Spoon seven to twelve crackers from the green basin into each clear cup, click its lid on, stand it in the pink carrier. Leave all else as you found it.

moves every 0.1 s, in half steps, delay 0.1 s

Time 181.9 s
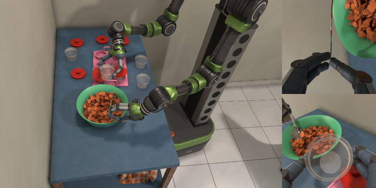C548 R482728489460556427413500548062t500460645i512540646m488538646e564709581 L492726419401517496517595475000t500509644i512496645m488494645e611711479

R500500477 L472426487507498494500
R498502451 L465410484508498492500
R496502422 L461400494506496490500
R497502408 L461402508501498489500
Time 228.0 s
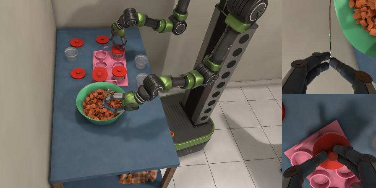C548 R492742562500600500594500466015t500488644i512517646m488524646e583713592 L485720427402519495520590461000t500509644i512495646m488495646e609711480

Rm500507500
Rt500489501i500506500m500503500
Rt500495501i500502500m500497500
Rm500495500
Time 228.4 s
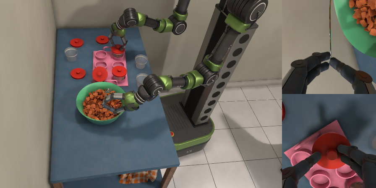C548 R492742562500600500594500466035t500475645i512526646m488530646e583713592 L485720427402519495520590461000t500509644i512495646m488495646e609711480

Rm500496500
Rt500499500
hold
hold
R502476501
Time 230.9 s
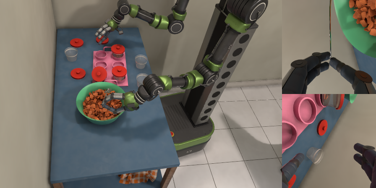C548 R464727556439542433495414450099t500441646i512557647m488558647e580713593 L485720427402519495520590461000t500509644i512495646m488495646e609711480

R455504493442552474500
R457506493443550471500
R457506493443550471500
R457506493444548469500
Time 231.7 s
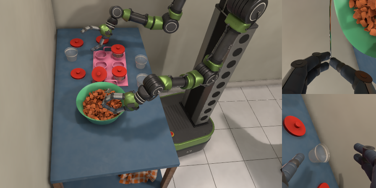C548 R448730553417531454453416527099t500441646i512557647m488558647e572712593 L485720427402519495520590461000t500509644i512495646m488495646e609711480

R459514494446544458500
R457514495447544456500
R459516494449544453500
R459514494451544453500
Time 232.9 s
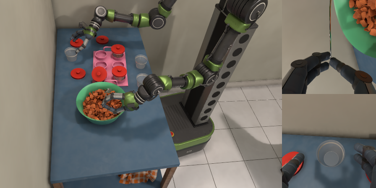C548 R430737551428564473465500594099t500441646i512557647m488558647e551705591 L485720427402519495520590461000t500509644i512495646m488495646e609711480

hold
R496518499t500504500i500496500m500496500
R489538497
R480560493t500504500i500496500m500496500
R475570492
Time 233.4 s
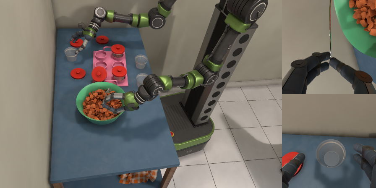C548 R429740550428565473465500594095t500443646i512555647m488555647e549705590 L485720427402519495520590461000t500509644i512495646m488495646e609711480

R477566491t500506500i500495500m500495500
R484556494t500501500i500499500m500499500
R491534496
hold
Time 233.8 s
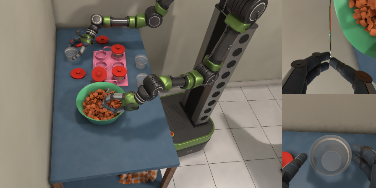C548 R425751549428565473465501594087t500448646i512551647m488552647e544702590 L485720427402519495520590461000t500509644i512495646m488495646e609711480

hold
Rt500504500i500496500m500496500
Ri500495500
Rt500504500m500495500
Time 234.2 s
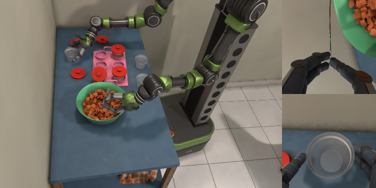C548 R424753549428564473465500594086t500448646i512551647m488551647e543702589 L485720427402519495520590461000t500509644i512495646m488495646e609711480

Rt500504500i500495500m500495500
Rt500504500i500495500m500495500
Rt500505500i500495500m500495500
Rt500505500i500495500m500495500
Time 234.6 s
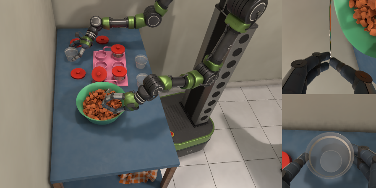C548 R424753549428565473465500594076t500452646i512545647m488546647e543702589 L485720427402519495520590461000t500509644i512495646m488495646e609711480

Rt500505500i500495500m500495500
Rt500505500i500495500m500495500
Rt500500499i500499500m500495500
Rt500499500m500495500
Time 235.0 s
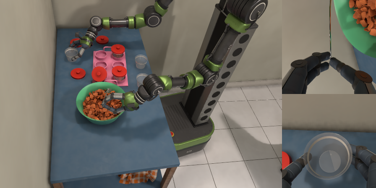C548 R424753549428565473465500594067t500457646i512542647m488540647e543702589 L485720427402519495520590461000t500509644i512495646m488495646e609711480

Rm500495500
Rm500495500
Rt500504500i500498500m500499500
Rt500508499i500495499m500498499
Rt500512499i500493499m500495499
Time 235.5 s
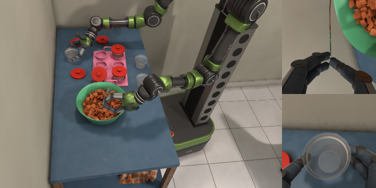C548 R424753549428565473465500594067t500455646i512541647m488537647e543702589 L485720427402519495520590461000t500509644i512495646m488495646e609711480

Rt500510499
Rt500510499i500492499m500492499
Rm500491499
hold
Ri500492500
hold
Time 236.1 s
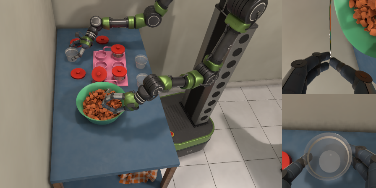C548 R424753549428565473465500594063t500458645i512540646m488537646e543702589 L485720427402519495520590461000t500509644i512495646m488495646e609711480

hold
R502472501 L484486494494508502500
R503444497500498500500 L465474486488516503500
R518416481501494502500 L435456473478528504500
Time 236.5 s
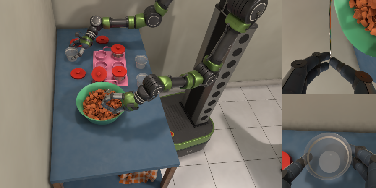C548 R424752549428564473465500594063t500458645i512540647m488537647e543702589 L484719427402519497519590460000t500509644i512495646m488495646e609711480

R535406458501486502500 L414444464470536504500
R561406426500478500500 L396436459461546502500
R582412402500470500500 L389436454456550499500
R596422384500464500500 L396444457453552496500
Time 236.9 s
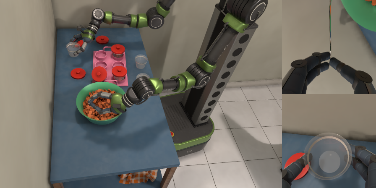C548 R431737541431564467458500591063t500458645i512540647m488537647e547704588 L469710421403518515506581441000t500509644i512495646m488495646e596706471

R605430378500462500500 L407454462453548494500
R607438377498460501500 L429468473461540494500
R612446376496458501500 L450478482469530493500
R617460379495456503500 L473488491
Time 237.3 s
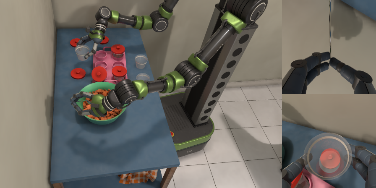C548 R448725520439564453439500579063t500458645i512540647m488537647e553706585 L454704415411528535490564424000t500509644i512495646m488495646e578693458

R620476382493454506500 L489494497491508498500
R620504398489454507500
R615524416487458507500
R595538442489466507500
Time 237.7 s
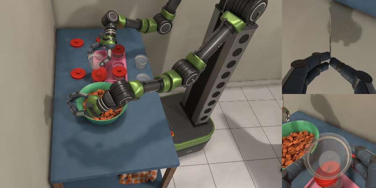C548 R469722501451560437421500561063t500458645i512540647m488537647e558708581 L451703414413531538487560421000t500509644i512495646m488495646e573688455

R571536465491476506500
R541524483495486503500
R519512495
hold
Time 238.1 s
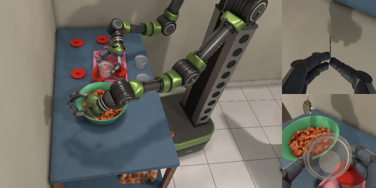C548 R480727494458556428413500550063t500458645i512540647m488537647e564709582 L451703414413531538487560421000t500509644i512495646m488495646e573688455

hold
hold
hold
L501532489509496496500
L498568478518492491500
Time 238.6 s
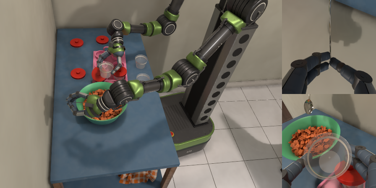C548 R481728494459556428413500550063t500458645i512540647m488537647e565710582 L451703414413531538487560421000t500509644i512495646m488495646e573688455

L499608463528488487500
L499620465528488487500
L506596490513494493500
L513560526494502502500
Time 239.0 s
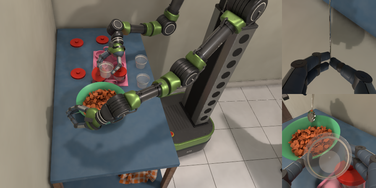C548 R480728494459556428413500550063t500458645i512540647m488537647e565710582 L451720409413531538495571430000t500509644i512495646m488495646e571684451

L519534551485506506500
L522526560483504506500
L523528558
L524530552496500501500
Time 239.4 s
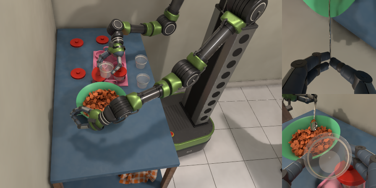C548 R481728494459556428413500550063t500458645i512540647m488537647e565710582 L453727416413532537492566425000t500509644i512495646m488495646e574689455

L524532545506498498500
L525532539513496495500
L525530531518494491500
L522526521522492490500
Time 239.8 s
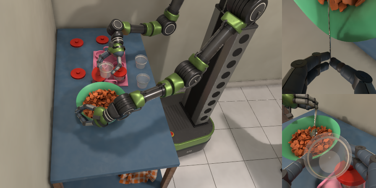C548 R480728494459556428413500550063t500458645i512540647m488537647e565710582 L457733423413532537494568427000t500509644i512495646m488495646e579695461

L519516510526490489500
L516508498528488489500
L511500487529488486500
L509496479531488486500
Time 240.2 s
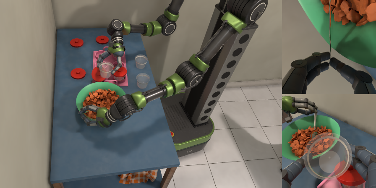C548 R480728494459556428413500550063t500458645i512540647m488537647e565710582 L460736424413532537503579438000t500509644i512495646m488495646e581696462

L509496473537486482500
L513498472541484481500
L525488475537480482500
L537476484529478486500
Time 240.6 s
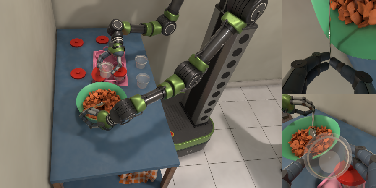C548 R480728494459556428413500550063t500458645i512540647m488537647e565710582 L462736420413533536516589457000t500509644i512495646m488495646e578693457

L561458497517472494500
L584444507507466504500
L608450519502456516500
L617464529500450525500
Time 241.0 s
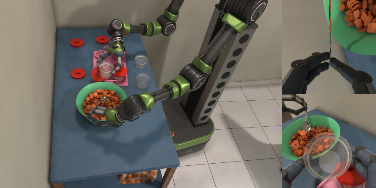C548 R480728494459556428413500550063t500458645i512540647m488537647e565710582 L472730419408532524524592470000t500509644i512495646m488495646e586699461

L608480534501452527500
L587488531502462524500
L553494521502476516500
hold
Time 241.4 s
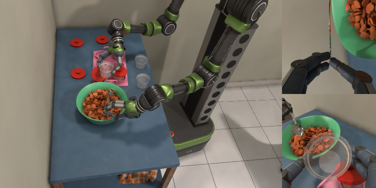C548 R481728494459556428413500550063t500458645i512540647m488537647e564710582 L489726423402519499519595476000t500509644i512495646m488495646e608710477

hold
L502498501501500502500
L502498501
hold
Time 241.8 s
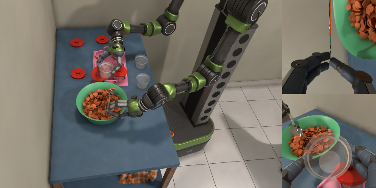C548 R480728494459556428413500550063t500458645i512540647m488537647e564709582 L490726424401517496517596477000t500509644i512495646m488495646e612712480

hold
L493478498499500498500
R501498498 L483454492501500496500
R500500477 L471424485500500492500
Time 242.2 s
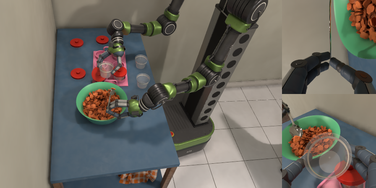C548 R481728494459556428413500550063t500458645i512540647m488537647e564710582 L490725423402517496517596477000t500509644i512495646m488495646e612712480

R501502450 L464406482501500489500
R502502421 L462398496497500488500
R502502404 L463400518493500489500
R501502409 L472422553484504494500
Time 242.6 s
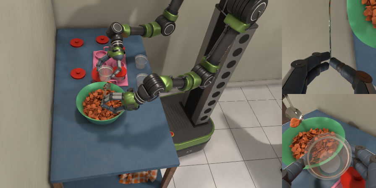C548 R481728485459556428413500549063t500458645i512540647m488537647e562709579 L484710421403523496523594476000t500509644i512495646m488495646e603709474

R503500425 L481444577475506498500
R503500456 L483458587459512500500
R503498481 L482458583444514500500
L479456580432518501500
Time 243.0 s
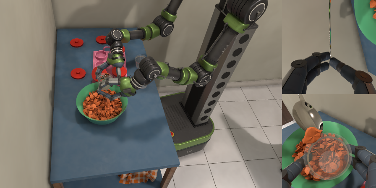C548 R481729473459556428413500550063t500458645i512540647m488537647e559706573 L480700433403524496524588460000t500509644i512495646m488495646e599708476

L478456582424520501500
L478452590420522502500
L480448598416524501500
R502498501 L485452607416524501500
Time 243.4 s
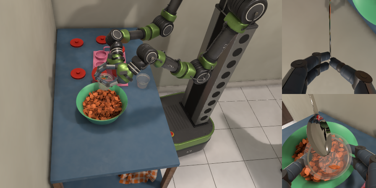C548 R481729473459556428413500550063t500458645i512540647m488537647e558706573 L476693447403523497517562424000t500509644i512495646m488495646e600709482

L490460612416522501500
L494470611420520502500
L496478604426520503500
L499488585441516503500
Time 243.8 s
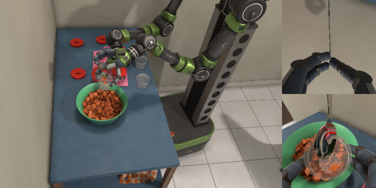C548 R481729473459556428413500550063t500458645i512540647m488537647e558706573 L473686465403523498506519402000t500509644i512495646m488495645e602710488

L502496564457512501500
L501500537476508502500
L502496514490504501500
L502476483511498501500
